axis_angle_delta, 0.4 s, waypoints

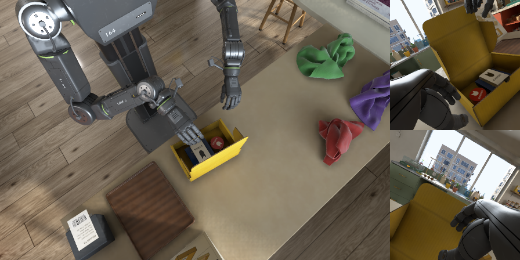R 518 -29 250, 46 23 -86, 89 -13 44, 40, tips 13 12 104, 18 64 105, 3 65 105, -11 65 102, -23 67 92. L 447 156 132, 7 -39 -92, -91 36 -22, 24, tips 12 -21 104, 17 -57 105, 3 -58 105, -10 -58 102, -23 -60 92. Base. Camera 758 -172 944, -33 19 -92, 61 79 -6

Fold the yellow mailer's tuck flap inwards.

right position: 6.0 -2.1 6.4; rotation: 0.03 -0.64 -0.76 7.0; gripper: 3.1; thumb: 0.0 0.3 0.0; index: 0.0 0.0 0.0; middle: 0.0 -0.1 0.1; ring: 0.0 -0.1 0.0; little: 0.0 -0.1 0.0
left position: -0.4 -9.5 -0.2; rotation: -0.28 -0.08 0.96 12.8; gripper: 2.4; thumb: 0.0 0.0 0.0; index: 0.0 0.0 0.0; middle: 0.0 0.0 0.0; ring: 0.0 0.0 0.0; little: 0.0 0.0 0.0
base: 0.0 0.0 0.0
